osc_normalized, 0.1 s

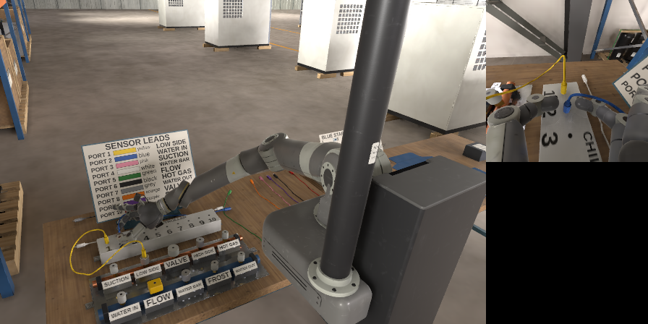R 716 396 87, 20 87 -45, 97 -22 0, 26, tips 0 -26 158, 30 123 158, 0 24 160, -30 125 157. Base. Camera -364 541 898, 76 -47 -45, -51 -86 3

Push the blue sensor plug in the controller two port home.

[-0.006, -0.033, 0.108, -0.005, 0.004, -0.001, 0.67, 0.000, 0.000, 0.000, 0.000, 0.000, 0.000, 0.000, 0.000, 0.000, 0.000, 0.000, 0.000, 0.000, 0.000, 0.000]
